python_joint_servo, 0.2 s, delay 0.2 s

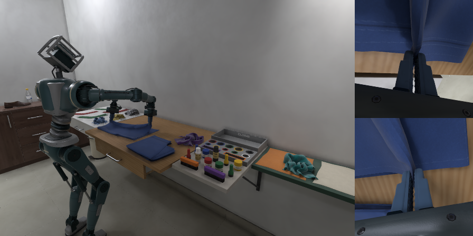R joints 86 43 -104 65 -81 82 -62, 528 -330 902, -17 2 -99, 98 -12 -17, 5. L joints 84 18 -107 68 -76 85 -49, 480 109 881, -31 4 -95, -94 11 32, 5. Torso joints 439. Base. Camera -642 -1325 1403, 82 50 -29, 52 -85 -1
right.servo_j([1.492, 0.746, -1.810, 1.139, -1.414, 1.432, -1.080])
right.gripper.move(0.005)
left.servo_j([1.465, 0.311, -1.859, 1.179, -1.326, 1.478, -0.859])
left.gripper.move(0.005)
torso.move(0.439)
base.move(0.000, 0.000, 0.000)

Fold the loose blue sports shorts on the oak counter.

right.servo_j([1.441, 0.635, -1.800, 0.918, -1.395, 1.435, -1.187])
right.gripper.move(0.000)
left.servo_j([1.421, 0.213, -1.854, 0.955, -1.292, 1.549, -0.977])
left.gripper.move(0.004)
